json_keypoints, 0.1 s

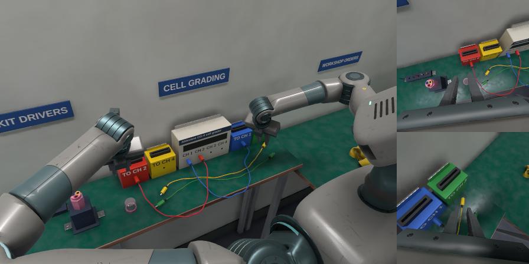R 607 -241 69, 24 -41 -88, -85 -52 1, 23. L 557 375 210, 46 -5 -88, -10 -99 0, 29. Camera -83 455 820, 70 -38 -61, -46 -89 3
{"right": {"points": [577.9, -191.7, 174.1, 625.7, -229.8, 68.6, 588.7, -252.4, 68.9]}, "left": {"points": [501.0, 380.4, 316.0, 554.3, 350.3, 210.0, 559.2, 398.7, 209.9]}}

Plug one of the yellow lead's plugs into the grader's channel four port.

{"right": {"points": [589.5, -208.3, 153.5, 637.4, -246.2, 48.0, 600.5, -268.9, 48.3]}, "left": {"points": [500.9, 380.6, 316.0, 554.3, 350.5, 210.0, 559.2, 398.8, 209.9]}}
